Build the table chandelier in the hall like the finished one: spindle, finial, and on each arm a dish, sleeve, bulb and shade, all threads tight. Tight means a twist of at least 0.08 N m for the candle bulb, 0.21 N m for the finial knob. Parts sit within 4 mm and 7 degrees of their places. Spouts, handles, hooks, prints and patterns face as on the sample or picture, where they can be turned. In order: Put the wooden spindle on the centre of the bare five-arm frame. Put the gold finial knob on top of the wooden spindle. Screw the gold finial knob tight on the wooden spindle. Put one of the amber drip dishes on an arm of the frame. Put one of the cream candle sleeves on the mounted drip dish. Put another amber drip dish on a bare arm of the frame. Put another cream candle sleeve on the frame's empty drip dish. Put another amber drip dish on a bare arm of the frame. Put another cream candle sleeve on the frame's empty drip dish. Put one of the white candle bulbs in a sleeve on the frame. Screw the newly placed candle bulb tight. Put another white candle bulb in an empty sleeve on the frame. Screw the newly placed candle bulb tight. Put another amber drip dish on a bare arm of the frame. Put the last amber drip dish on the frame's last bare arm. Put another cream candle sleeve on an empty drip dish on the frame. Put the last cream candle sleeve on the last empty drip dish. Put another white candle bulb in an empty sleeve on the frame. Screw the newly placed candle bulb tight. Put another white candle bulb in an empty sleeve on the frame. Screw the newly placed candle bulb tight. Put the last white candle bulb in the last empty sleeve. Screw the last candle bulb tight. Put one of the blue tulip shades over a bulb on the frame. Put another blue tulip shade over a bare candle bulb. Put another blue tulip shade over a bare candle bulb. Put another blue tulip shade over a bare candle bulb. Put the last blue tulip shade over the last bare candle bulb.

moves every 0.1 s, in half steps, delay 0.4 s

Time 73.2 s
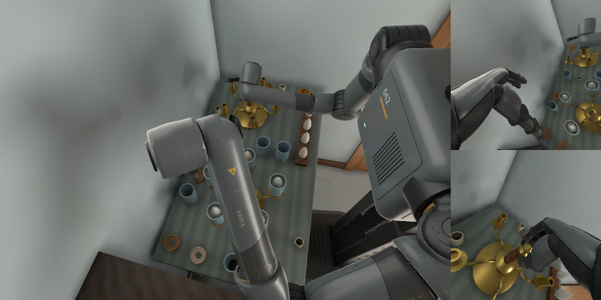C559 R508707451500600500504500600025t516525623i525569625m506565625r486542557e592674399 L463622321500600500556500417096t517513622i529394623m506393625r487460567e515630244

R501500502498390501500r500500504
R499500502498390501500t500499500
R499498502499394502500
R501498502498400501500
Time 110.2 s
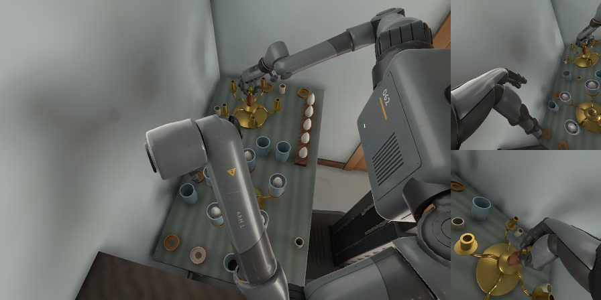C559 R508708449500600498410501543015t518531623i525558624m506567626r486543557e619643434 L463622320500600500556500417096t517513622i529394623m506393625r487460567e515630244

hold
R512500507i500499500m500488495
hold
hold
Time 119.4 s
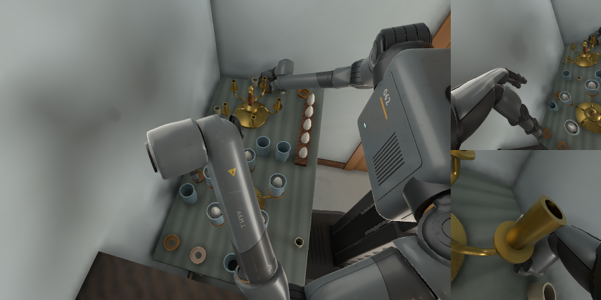C559 R533748494500600500453500588052t517512624i527581624m506581624r487540564e605662419 L463622320500600500556500417096t517513622i529394623m506393625r487460567e515630244

R499382498e554460522
R497372497500496500500r500501498e549454525
R492378494500492500500e542452529
R474402489498476501500
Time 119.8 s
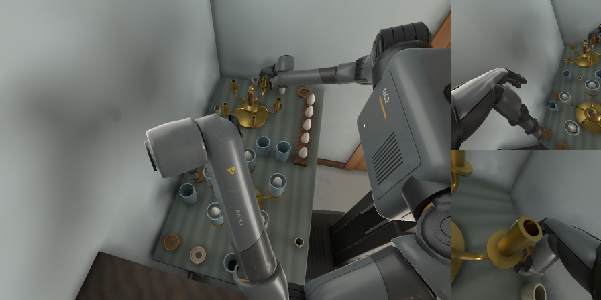C559 R533737495500600500454500589052t516512623i527581624m506581624r487540560e612658422 L463622321500600500556500417096t517513622i529394623m506393625r487460567e515630244

R453430480498456499500r500501499
R437456477499442498500
R431478472500436500500
R429488471498434501500
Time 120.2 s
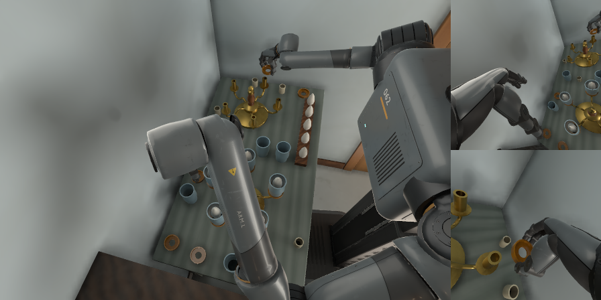C559 R530712493500600500446500584052t516512623i527580624m506581624r487541558e621648428 L463622321500600500556500417096t517513622i529394623m506393625r487460567e515630244

R429492471498434501500
R428492473500432500500
R428492473500432500500
R428490473500434500500
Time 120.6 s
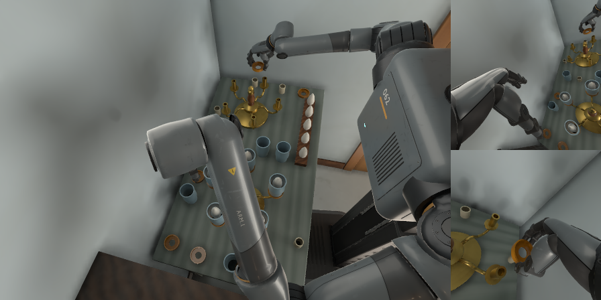C559 R516706487501600500414501550052t516512623i527580624m506581624r487542557e616637439 L463622321500600500556500417096t517513622i529394623m506393625r487460567e515630244

R430492473500436500500
R441506476499446502500t503519497r500501499
R457520481499458502500
R478524488500476500500
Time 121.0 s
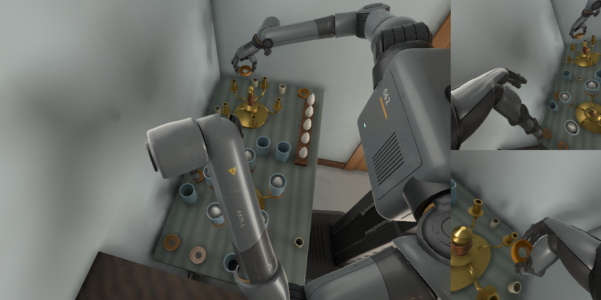C559 R498704480501600500400501496052t516512623i527580624m506581624r487542557e601630446 L463622321500600500556500417096t517513622i529394623m506393625r487460567e515630244

R490520495500490500500
R499514498
R502508499
R502504501
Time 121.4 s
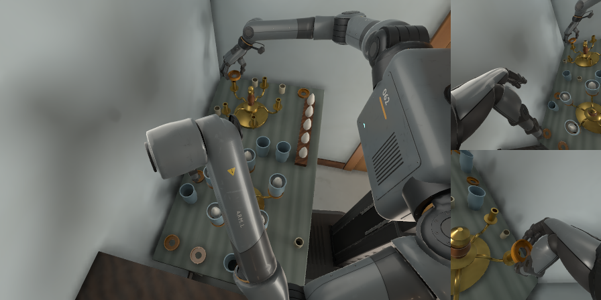C559 R490707476500600500404500470052t517512623i527581624m506580624r486543556e587635444 L463622321500600500556500417096t517513622i529394623m506393625r487460567e515630244

hold
hold
hold
hold
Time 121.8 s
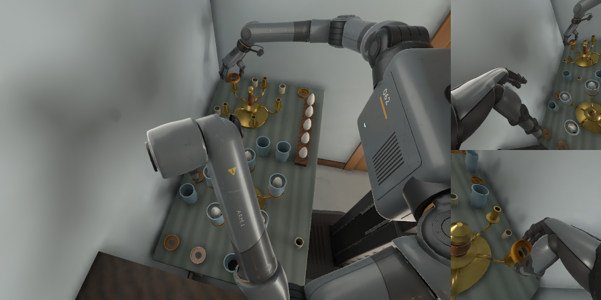C559 R490710476500600500405500469052t517512623i527581624m506580624r486543556e585637443 L463622321500600500556500417096t517513622i529394623m506393625r487460567e515630244

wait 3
R501506502t501519498
R501512502502500501500
R500518500
R502520499
R500516500
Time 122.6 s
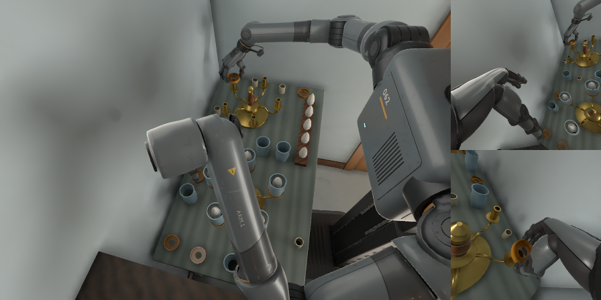C559 R490710476500600500405500469052t517512623i527581624m506580624r486543556e585637443 L463622321500600500556500417096t517513622i529394623m506393625r487460567e515630244

R500508500
R500504500
hold
hold
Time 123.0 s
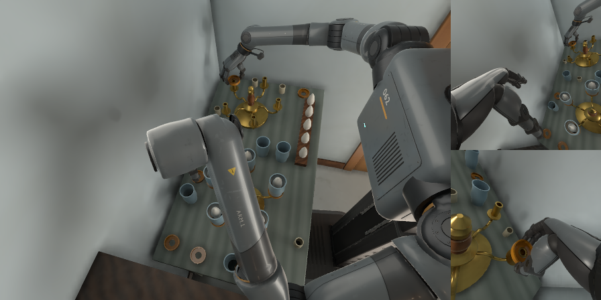C559 R490715476499600501405500469052t517512623i527580624m506580624r486543556e584639442 L463622321500600500556500417096t517513622i529394623m506393625r487460567e515630244

R500498500
R500502500
R500520500
R500538500
R500540500
R500534500
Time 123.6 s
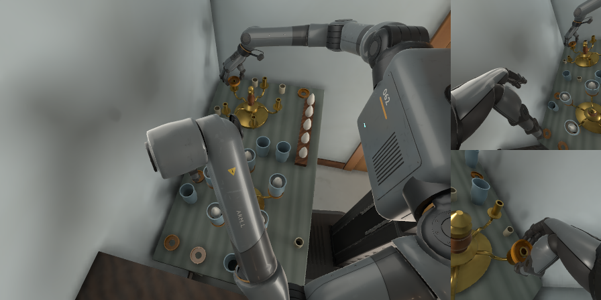C559 R490715476499600501405500469052t517512623i527580624m506580624r486543556e584639442 L463622321500600500556500417096t517513622i529394623m506393625r487460567e515630244

R502522499
R502512499
R500504500
hold
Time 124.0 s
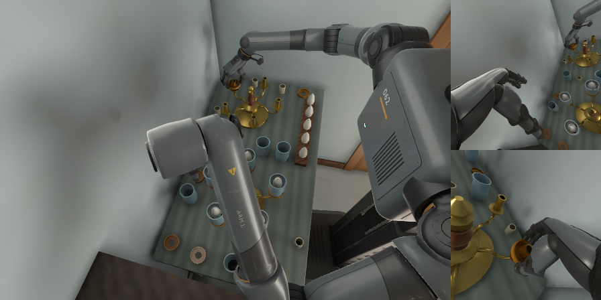C559 R490723477499600501405500469052t517512624i527580624m506580624r486543556e580643439 L463622321500600500556500417096t517513622i529394623m506393625r487460567e515630244

hold
hold
hold
Rt501515498i500493499m500493499
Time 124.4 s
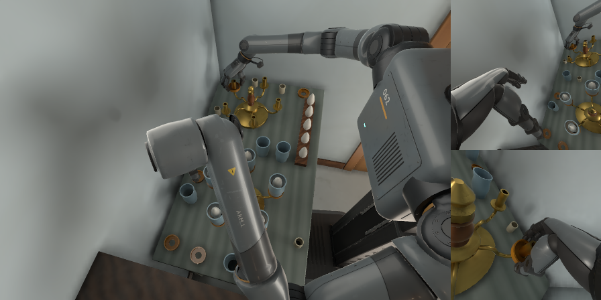C559 R490725476499600501405500469052t517512624i527580624m506580624r486543556e579643439 L463622321500600500556500417096t517513622i529394623m506393625r487460567e515630244

R502496499t500505500i500498500m500498500
R500490500t500499500i500501500m500501500
R500480500t500499500i500501500m500501500
R500460500502500501500t500498500i500502500m500502500
R500446500507500502500t500498500i500502500m500502500
R501456498516500506500t500495500i500505500m500505500r500499502
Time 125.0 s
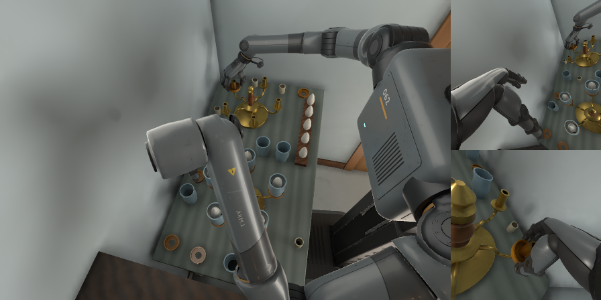C559 R490723476499600501405500469055t516510624i527582624m506582624r486543556e580643439 L463622321500600500556500417096t517513622i529394623m506393625r487460567e515630244

R503476495525500507500t500491500i501510500m500510500r500499505
R503494495523498506500r500497506
R499504496516498504500r500498506
R499510498509500504500r500499505
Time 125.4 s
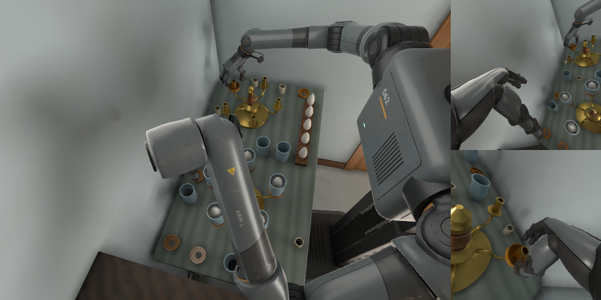C559 R490715477497600507405500469060t516508624i527584624m506584624r486543557e587639442 L463622321500600500556500417096t517513622i529394623m506393625r487460567e515630244

hold
Rr500500502
R500500500
hold
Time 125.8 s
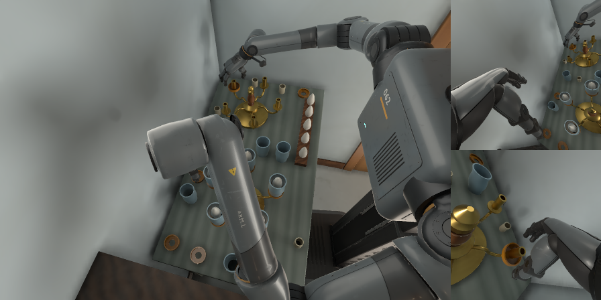C559 R490714476493598520405500469076t516500624i528593624m506593624r487540564e592638443 L463622321500600500556500417096t517513622i529394623m506393625r487460567e515630244

hold
R509478508500508500500t501503500i500496500m500497500
R520458517500520500500t501509500i499491500m500491500
R535462534500538500500t500512500i499487500m500488500
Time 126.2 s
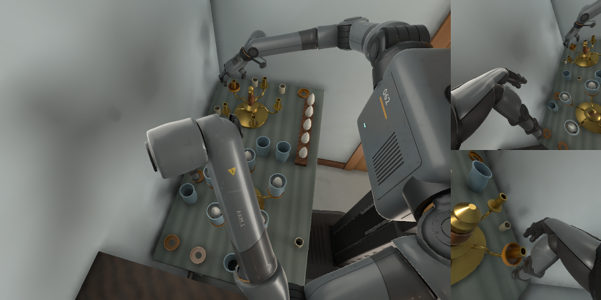C559 R490715476493598521405500469076t516500624i528593624m506593624r487540566e592639442 L463622321500600500556500417096t517513622i529394623m506393625r487460567e515630244

R551482548500556500500t500511500i499494500m500490500
R560520557500566500500t500504500i499495500m500495500
R560558562501568502500t500503500m500497500
R560582564502570501500t500501500i500498500m500499500
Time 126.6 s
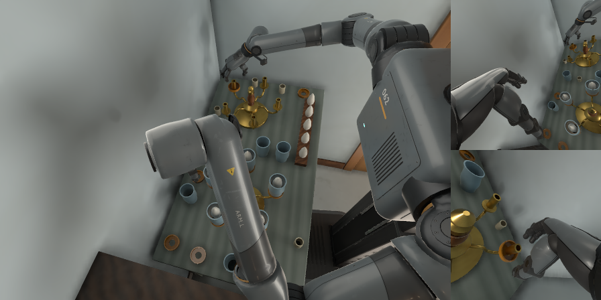C559 R494709481497598521401500484060t517508624i527584625m506585624r487540566e598635444 L463622321500600500556500417096t517513622i529394623m506393625r487460567e515630244

R559588560502566499500t500507500i500496500m500496500r500501499
R549582546500554500500t500501500i500499500m500499500r500500501
R536570531502540499500m500501500r500500501
R519550515502522499500t500498500
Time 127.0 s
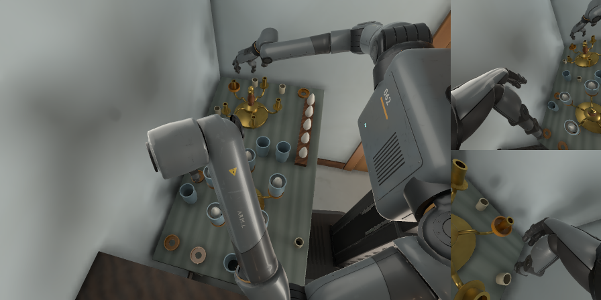C559 R508718494507598520406500535049t517513624i526579625m506579624r487540566e603646437 L463622321500600500556500417096t517513622i529394623m506393625r487460567e515630244

R508532506502510499500m500501500
R503518503
R502510501
R500504500500500500500
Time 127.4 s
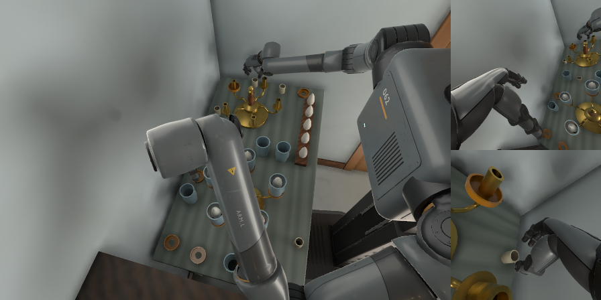C559 R516733502513598517421500562047t517515624i526578625m506579624r487540567e597656429 L463622321500600500556500417096t517513622i529394623m506393625r487460567e515630244

hold
hold
R501516498
R501530496
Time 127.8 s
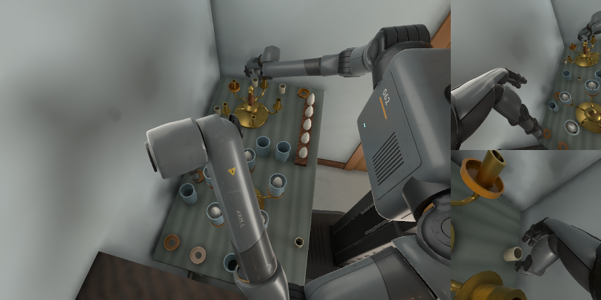C559 R517736502514598517422500563047t517515624i526578625m506579624r487540567e595657428 L463622321500600500556500417096t517513622i529394623m506393625r487460567e515630244

R501530496
R502524499
R500516500
R500510500
hold
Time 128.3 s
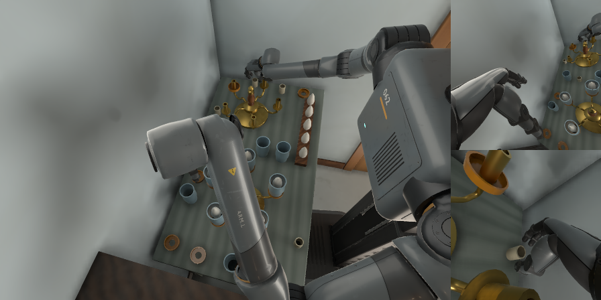C559 R517740502514598517422500563047t517515624i526578625m506579624r487540567e593658427 L463622321500600500556500417096t517513622i529394623m506393625r487460567e515630244

hold
hold
Rt500506500i499495500m500495500
Rt500511500i499489500m500489500
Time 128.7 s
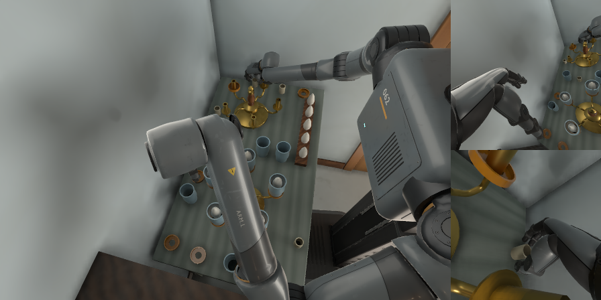C559 R517743502514598517422500563047t517515624i526578625m506579624r487540567e591659426 L463622321500600500556500417096t517513622i529394623m506393625r487460567e515630244

Rt500512500i499488500m500488500
Rt500511500i499488500m500488500
Rt500506500i500495500m500495500
Rt501502499i500498499m500499499
Rt501509497i500497498m500498498r500500498
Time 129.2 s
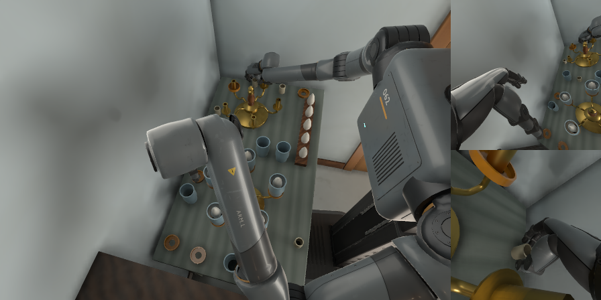C559 R517743502514598517422500563032t517522624i526570625m506571625r487540567e591659426 L463622321500600500556500417096t517513622i529394623m506393625r487460567e515630244

Rt502515496i499493498m500495498r500500497
R498486499500498500500t501516496i499492498m500494498r500500497
R497462497500496500500i499491498m500493498r500500497
R488438489500482500500m500492497r500500497
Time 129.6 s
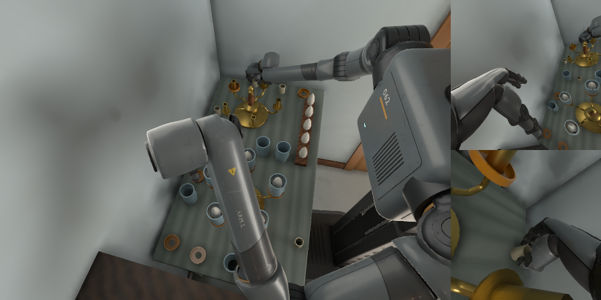C559 R517743502514598517422500563025t517525624i525566625m506566625r487540567e591659426 L463622321500600500556500417096t517513622i529394623m506393625r487460567e515630244

R474422474500460500500t502515496r500500497
R464416463499444498500r500500497
R461418459498438499500
R459420458498434499500r500501497
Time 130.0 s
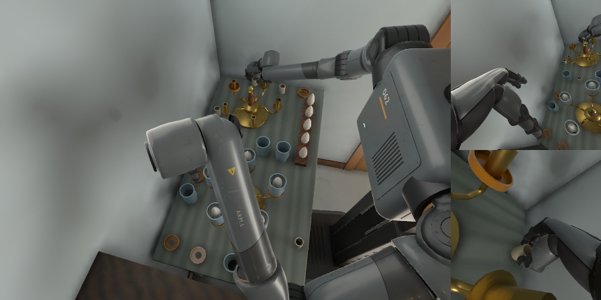C559 R516738501513598518420500561023t516527623i525566625m506566624r487540563e596656429 L463622321500600500556500417096t517513622i529394623m506393625r487460567e515630244

R456420457498434499500
R457424458498434501500
R459430458498434501500m500493498r500501499
R459442458498436499500
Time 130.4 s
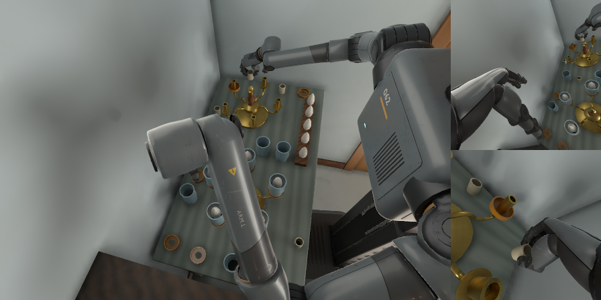C559 R507717492504597522401500516023t517527623i525566625m506565624r487541559e603639441 L463622321500600500556500417096t517513622i529394623m506393625r487460567e515630244

R457458458498434499500
R461480466498440501500
R467504474498452501500
R478518481498468501500
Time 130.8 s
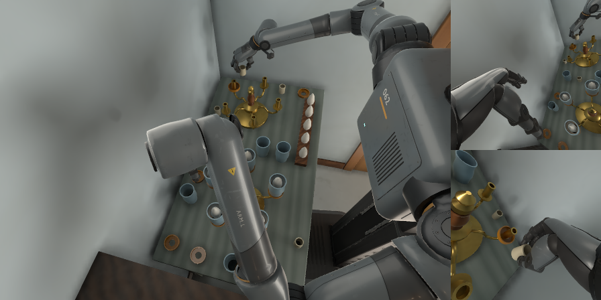C559 R498703483494598521405501468023t517527623i525566625m506565624r487542557e599626447 L463622321500600500556500417096t517513622i529394623m506393625r487460567e515630244

R488520489500486500500
R499516496500496500500
R502510499
hold
